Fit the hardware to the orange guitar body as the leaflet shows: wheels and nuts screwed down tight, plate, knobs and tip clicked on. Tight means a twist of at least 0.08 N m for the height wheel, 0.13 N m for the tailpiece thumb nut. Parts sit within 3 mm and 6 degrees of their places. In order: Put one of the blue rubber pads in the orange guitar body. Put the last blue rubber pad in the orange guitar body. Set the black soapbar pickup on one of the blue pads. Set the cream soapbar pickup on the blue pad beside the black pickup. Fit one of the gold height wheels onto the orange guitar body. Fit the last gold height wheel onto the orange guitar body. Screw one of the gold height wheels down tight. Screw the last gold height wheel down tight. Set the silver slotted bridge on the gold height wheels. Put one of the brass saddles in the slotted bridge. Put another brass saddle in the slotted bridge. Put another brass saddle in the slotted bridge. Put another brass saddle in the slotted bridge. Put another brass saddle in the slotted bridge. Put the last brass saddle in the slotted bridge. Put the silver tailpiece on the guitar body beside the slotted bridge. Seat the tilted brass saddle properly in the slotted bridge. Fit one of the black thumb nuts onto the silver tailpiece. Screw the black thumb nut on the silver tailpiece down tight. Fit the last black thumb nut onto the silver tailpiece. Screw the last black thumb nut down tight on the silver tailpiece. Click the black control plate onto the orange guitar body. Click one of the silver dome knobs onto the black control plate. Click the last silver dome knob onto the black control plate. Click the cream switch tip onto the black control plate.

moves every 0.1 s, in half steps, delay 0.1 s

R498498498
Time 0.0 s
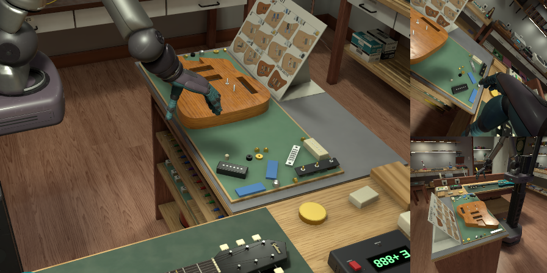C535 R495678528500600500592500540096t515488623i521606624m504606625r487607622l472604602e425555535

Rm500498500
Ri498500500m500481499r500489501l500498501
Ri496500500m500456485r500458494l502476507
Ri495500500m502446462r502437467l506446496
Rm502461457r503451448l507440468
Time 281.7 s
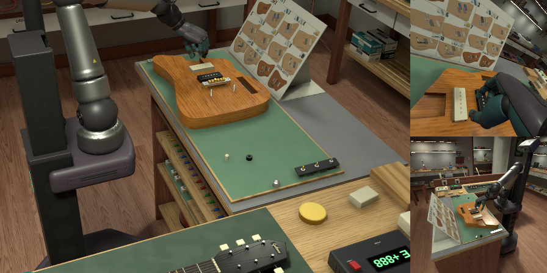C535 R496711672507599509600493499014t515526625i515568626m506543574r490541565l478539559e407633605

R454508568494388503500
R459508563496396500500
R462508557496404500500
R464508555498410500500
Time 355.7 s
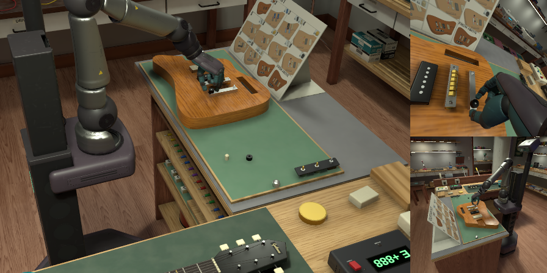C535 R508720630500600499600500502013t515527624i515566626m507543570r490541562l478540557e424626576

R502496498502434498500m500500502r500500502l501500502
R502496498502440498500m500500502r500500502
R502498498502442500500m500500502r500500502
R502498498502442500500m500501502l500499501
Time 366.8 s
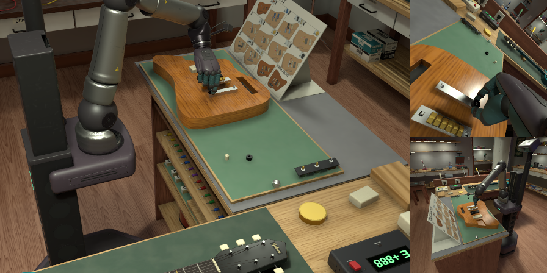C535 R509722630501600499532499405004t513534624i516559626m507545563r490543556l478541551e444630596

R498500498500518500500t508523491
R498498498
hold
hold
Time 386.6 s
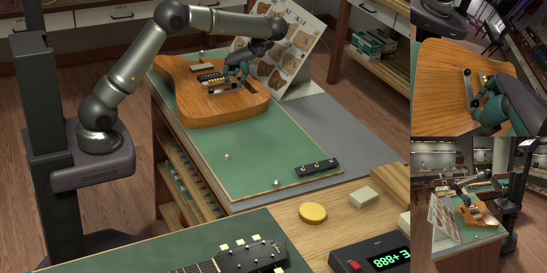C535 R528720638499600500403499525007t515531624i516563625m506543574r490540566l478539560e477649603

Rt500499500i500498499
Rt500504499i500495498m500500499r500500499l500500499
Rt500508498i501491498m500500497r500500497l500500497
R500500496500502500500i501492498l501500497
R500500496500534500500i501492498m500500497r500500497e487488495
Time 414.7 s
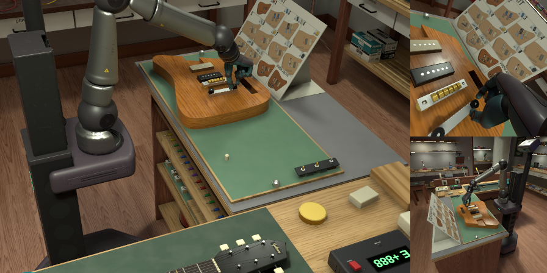C535 R528720638500600499553501585013t515528624i515567625m507544574r490540566l479539559e440628589

R500498500504370502500
R500498498504366502500
R498498496502366502500
R498500496500366504500
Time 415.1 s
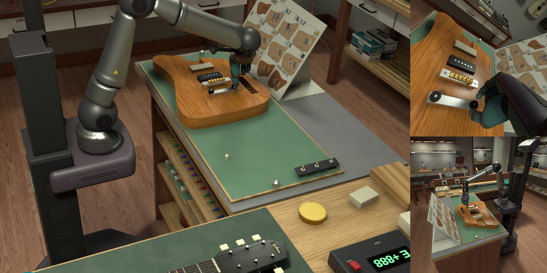C535 R528720639501600500481500598013t515528624i515567625m507544574r490540566l479539559e456633593

R498504496500366504500e599564537
R500506496500366504500
R500506496500368502500
R498504498498400502500
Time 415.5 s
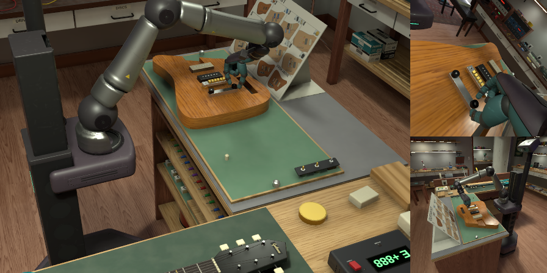C535 R528721638500600501417500556013t515528624i515567625m507544574r490540566l479539559e472643599

hold
hold
R500498496
hold
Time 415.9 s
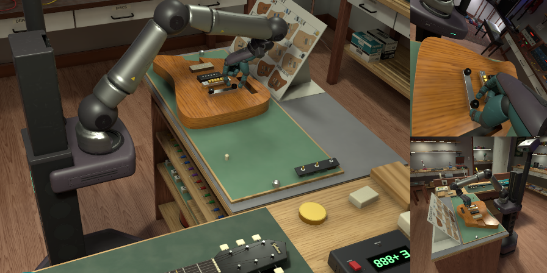C535 R528721638499600500403499525013t515528624i515567625m507544574r490540566l479539559e478648603

hold
R500500498500500500500t500505500i501492500
Ri501491500
Ri500496500
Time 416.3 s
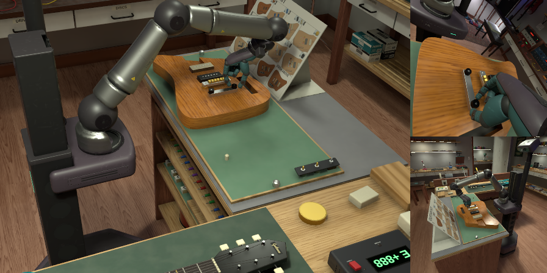C535 R528721638499600500403499525008t515530624i515563625m507544574r490540566l479539559e478649603

Rt500504500i500501500
Rt501503499i501496499m500500499
Rt501506498i502490497m500500497r500501498l500500498
R498498496500516500500t501507498i502489497r500500497
R498498496500556500500i501490497m500500497r500500497l501500497
R500498496500598500500m500500497r500500497
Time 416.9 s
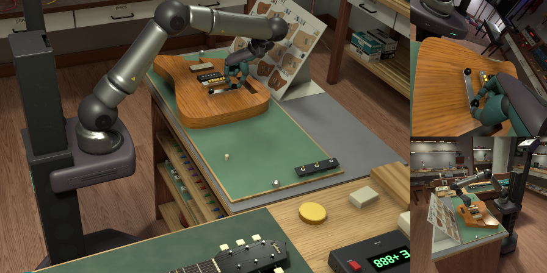C535 R528721638499600500404499526005t515532624i516561625m507544572r490540564l479539558e478649603

R500498496500626500500t501508498m500500497r500500497l501501498e435444465
R500498496500636498500m500500497r500500497l500500498
R500498496500638498500
R500498496502640498500i501492498m500500497r500500497l500500498
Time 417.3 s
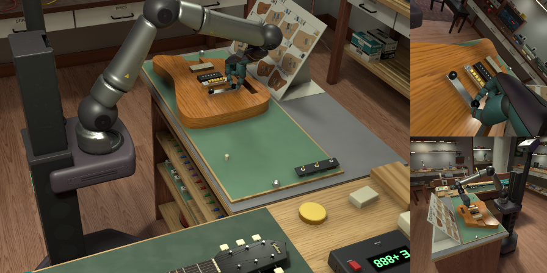C535 R528721638499600500438500578005t514532624i516560625m507544569r490540561l479540555e469641597

R500498496502640498500
R500498496502638498500m500500497r500501498l500501498
R498498496500630498500
R498498496500622498500t503508498m500500497r499501499l500501499
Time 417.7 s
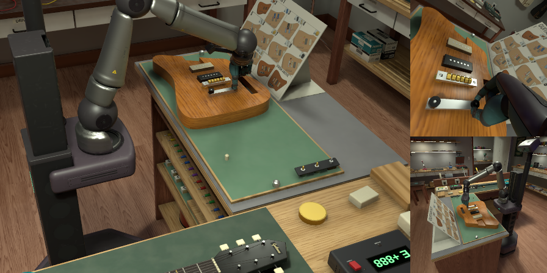C535 R528721638499600500514500599005t514532624i516560625m507544565r491540558l479540553e452631592

R498498496500606498500
R498498496500592498500
R498498498500580498500t502507498m500501500r500501499l500501499e451496514
R498498498500576498500
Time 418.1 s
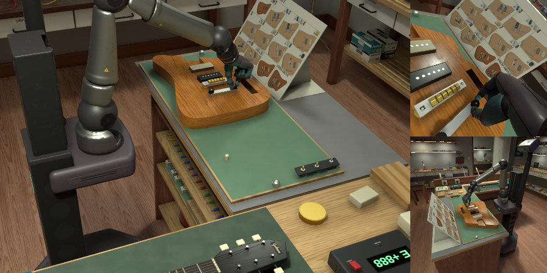C535 R528721638499600500571500570004t515533624i516561626m507544563r490541557l478541552e438628590

R498500498500576498500
R498498498500576498500
R500498498498576498500
R500498498498590498500e451532615
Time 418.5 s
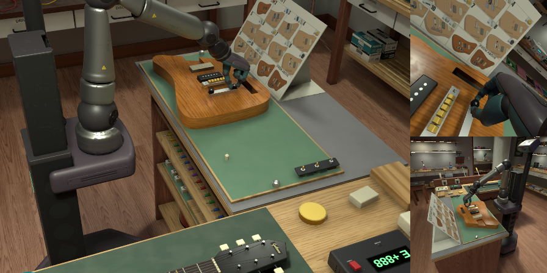C535 R528721638500600501594500533005t515533624i516561626m507545563r490542556l478542551e431628595

R500498498498610498500
R498496500498628498500
R498496500498636496500
R498496500498638498500
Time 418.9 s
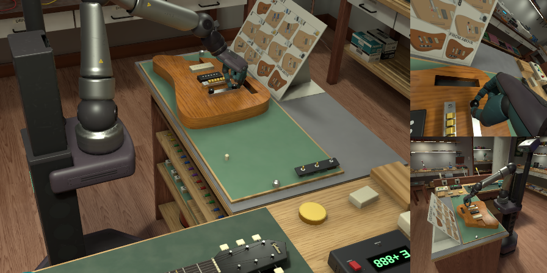C535 R528721638500600500597500474005t514532624i516560625m507545563r490542556l478542551e423635616

R498496500498638498500
R500498500498638500500
R500500500500636500500t505508498r500501500
R500502500500606502500
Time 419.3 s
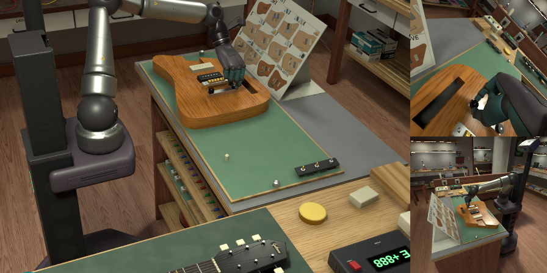C535 R528721638501600499548499412005t512532624i516560625m507545563r490542556l478542551e427653640

R498502500500562504500
hold
hold
R498500498500502502500
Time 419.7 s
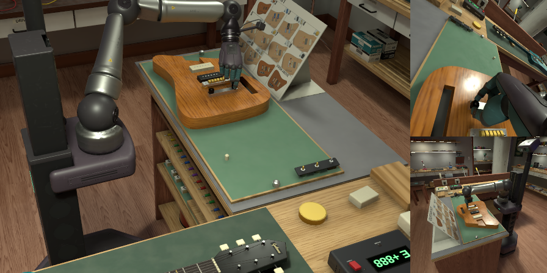C535 R528721638501600499504499400005t513532624i516560625m507545563r490543556l478542551e438662647

hold
hold
R500502498500462500500t503505499i500495499
R500502498502422500500t501501500i500499500
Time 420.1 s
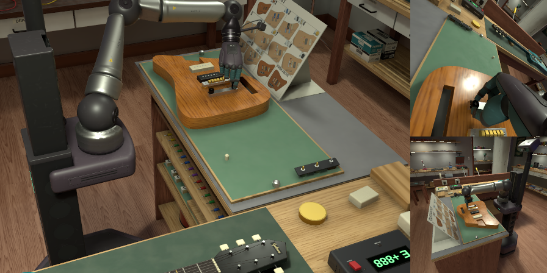C535 R528721638500600499503499400005t514532624i516560625m507545563r490543556l478542551e438662647

R498502498502392500500t500498500i500501500
R498502498500384500500t499496500i500503500
R500502498500382500500t499496500i500504500
R500500498500386500500
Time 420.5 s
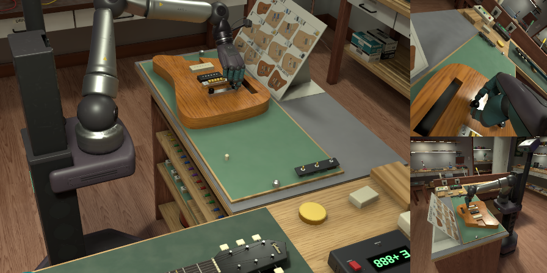C535 R528721638500600499552500414009t514530624i515563626m507545563r490543556l478542551e427652640

R498500496500418498500i500503500m500500502r500499502l500499501
R498500498t501499500m500498504l500498504
Rm499498507r500498506l501497504
Rm499500505r500499504l501499505
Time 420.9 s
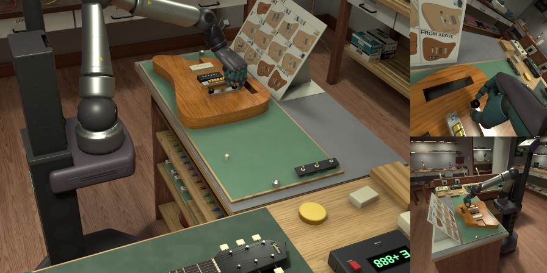C535 R528722638500600499587499451013t513528624i515566626m507545565r490542558l478541552e422641626

Rt501500500m500500504
Rm500501503r500500502l500500503
Rm500500502r500500502
Rt500504500i500493499m500500503r500500504l500500502
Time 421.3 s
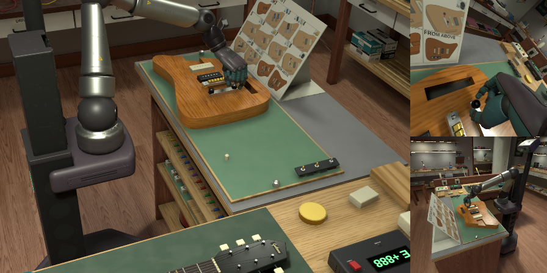C535 R528722638501600499588499452013t515527624i516567626m506544571r490541562l479539557e422641626

hold
Rt500504500i500494500
Rt500503500i500501500
Rt500501500i500501500
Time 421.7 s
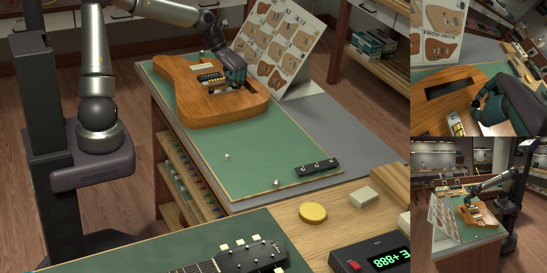C535 R528722638501600499588499452007t515531624i516562626m506544574r490541566l478539559e422641626

Rt501505499i501492498r500500499
Rt501512496i502485495m500500497r500500497l501500497
Rt502517494i503481493
Rm500500497r500500497
Rt501517494m500500497r500500497l501500498
R498498498500502500500m500500497l501500498
R500498498500514500500m500500497r500500497l500500498
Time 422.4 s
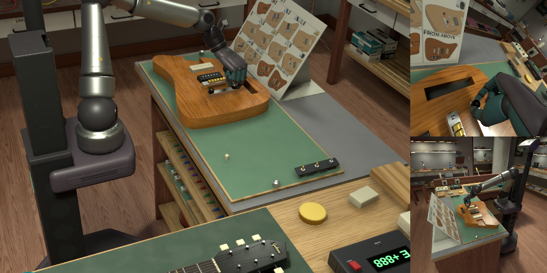C535 R528722638501600499588499452004t515533624i516560625m507544570r490540562l479539556e422641626

R500498498500530500500m500500497l500500498
R500498498502542500500m500500497r500500497l500500498
R500498496500548500500
R500498496500548500500m500500497r499501498l500501498
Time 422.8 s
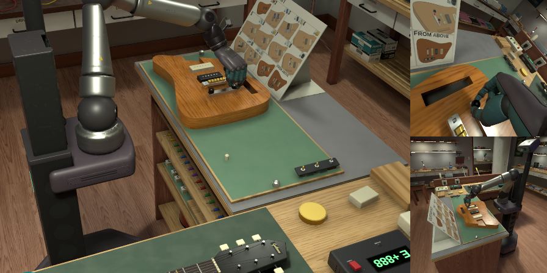C535 R528722638501600499581499441004t514533624i516560625m507544566r491540559l479540553e422644630

R500498496500550500500
R498498496500550500500t505517495m500501498
R498498496500546500500r500501499l500501499
R498498496500532502500
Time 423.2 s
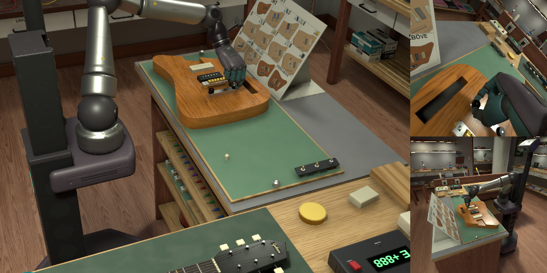C535 R529722638501600499560499420003t511533623i516559625m507545563r490541557l479541552e425650638

Rt508517494r500502499
hold
R498498498500502500500
hold
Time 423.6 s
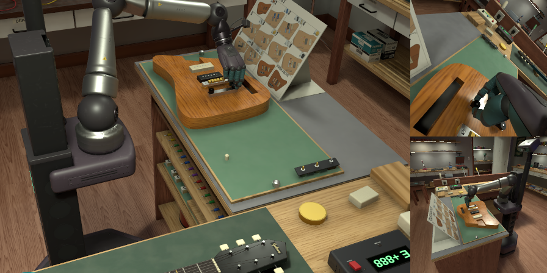C535 R528722638500600499549499413004t512533624i516559625m507545563r490543556l478541551e428653640

hold
hold
R498498498500516500500t508521492i503480492
R498498498500532500500t509522492i503479492
R498498498500544500500
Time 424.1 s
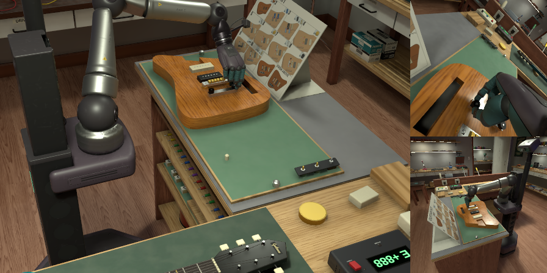C535 R528722638500600499547499412004t512533624i516559625m507545563r490543556l478541551e428654641

R498498498500544500500
R498498498502532500500i504479491
R498498498
hold
